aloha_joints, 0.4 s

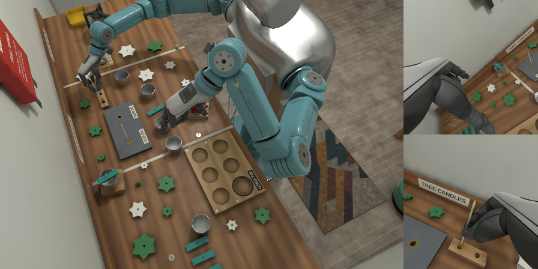R joints 83 43 -67 69 81 -51 30, 695 -244 104, 0 45 -89, 100 -1 0, 0, tips 15 41 124, 16 56 126, 6 44 71. L joints 117 43 -53 104 79 -114 53, 495 226 396, 0 0 -100, -100 0 0, 72, tips 15 12 123, 16 -106 124, 6 -44 75. Torso joints 222. Base. Camera 620 596 1017, -21 -44 -87, -90 43 0
[2.042, 0.752, -0.928, 1.812, 1.378, -1.993, 0.931, 0.75, 0.015, 0.012, 0.123, 0.016, -0.106, 0.124, 0.006, -0.044, 0.075, 1.454, 0.748, -1.161, 1.203, 1.412, -0.887, 0.520, 0.00, 0.015, 0.041, 0.124, 0.016, 0.056, 0.126, 0.006, 0.044, 0.071, 0.222, 0.000, 0.000, 0.000]

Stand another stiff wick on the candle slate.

[2.042, 0.751, -0.928, 1.813, 1.378, -1.993, 0.931, 0.75, 0.015, 0.012, 0.123, 0.016, -0.106, 0.124, 0.006, -0.043, 0.075, 1.461, 0.747, -1.157, 1.204, 1.414, -0.898, 0.521, 0.00, 0.015, 0.044, 0.123, 0.017, 0.053, 0.125, 0.006, 0.044, 0.071, 0.222, 0.000, 0.000, 0.000]
